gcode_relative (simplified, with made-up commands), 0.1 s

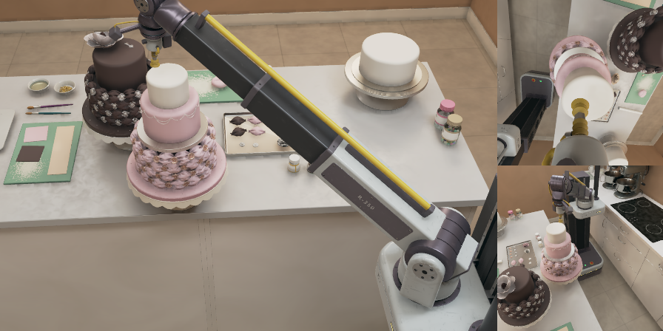R 694 -446 498, 7 -7 -100, 42 -90 9, 40. Camera 537 854 1374, -4 -72 -69, -100 6 0

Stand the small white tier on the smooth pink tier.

G91 G1 X12.6 Y17.0 Z4.2 A-0.1 B-0.2 C0.0 S40.0
